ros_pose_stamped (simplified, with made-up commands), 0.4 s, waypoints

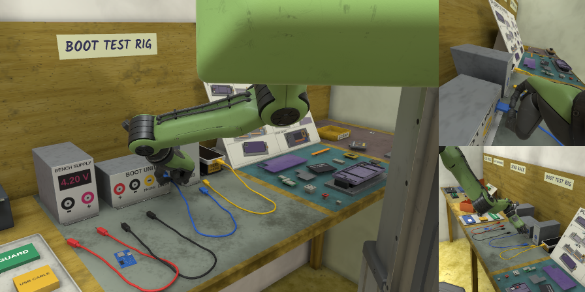R 292 -552 38, 27 -31 -91, -73 -68 1, 0, tips 19 38 106, 22 55 108, 7 44 65, -10 42 58. Base. Camera 89 292 426, 9 -94 -32, -100 -9 0
pose: {position: {x: 0.2919, y: -0.5521, z: 0.0382}, orientation: {x: 0.897, y: -0.390, z: 0.189, w: 0.089}}
gripper: {position: 0.0000}
thumb: {thumb_x: 0.0186, thumb_y: 0.0378, thumb_z: 0.1056}
index: {index_x: 0.0215, index_y: 0.0545, index_z: 0.1076}
middle: {middle_x: 0.0067, middle_y: 0.0441, middle_z: 0.0652}
ring: {ring_x: -0.0101, ring_y: 0.0416, ring_z: 0.0584}
base: {forward: 0.0000, left: 0.0000, turn_left: 0.000}

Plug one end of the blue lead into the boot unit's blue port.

pose: {position: {x: 0.2961, y: -0.5538, z: 0.0360}, orientation: {x: 0.899, y: -0.386, z: 0.189, w: 0.086}}
gripper: {position: 0.0066}
thumb: {thumb_x: 0.0169, thumb_y: 0.0318, thumb_z: 0.1062}
index: {index_x: 0.0162, index_y: 0.0632, index_z: 0.1082}
middle: {middle_x: 0.0057, middle_y: 0.0439, middle_z: 0.0733}
ring: {ring_x: -0.0101, ring_y: 0.0396, ring_z: 0.0654}
base: {forward: 0.0001, left: 0.0000, turn_left: 0.000}
